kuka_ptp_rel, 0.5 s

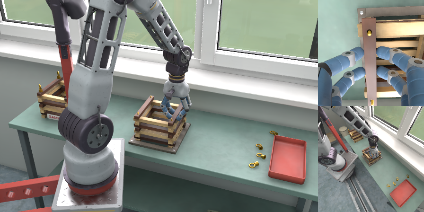R joints -41 14 130 1 36 -115, 611 265 845, 0 1 -100, -91 40 0, 18, tips 18 -18 145, 18 16 145, -18 16 146, -18 -17 145. Torso joints 296. Base. Camera 484 -894 1584, 5 86 -52, 100 -5 0

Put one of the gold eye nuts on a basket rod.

PTP_REL {A1 8.50, A2 -0.33, A3 -4.97, A4 -0.68, A5 5.56, A6 2.47}
GRIP(20.2)
SET_thumb({thumb_x 0.0, thumb_y -1.1, thumb_z 0.8})
SET_index({index_x 0.0, index_y 2.8, index_z 0.9})
SET_middle({middle_x 0.0, middle_y 2.9, middle_z 1.0})
SET_ring({ring_x 0.0, ring_y -1.9, ring_z 0.9})
